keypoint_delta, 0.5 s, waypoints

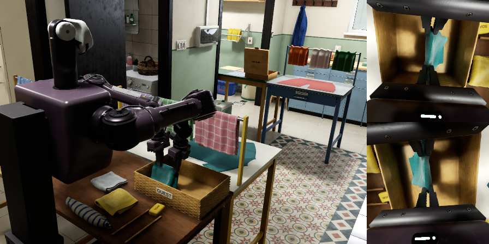R -10 722 1341, -11 99 8, 61 0 79, 7. L -87 722 1400, 11 99 -9, -61 0 -79, 7. Base. Camera 839, 1 34 94, 100 -3 0

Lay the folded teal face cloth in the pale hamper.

R528534535503500504497499497 L527533535504501505498501498 B500500500
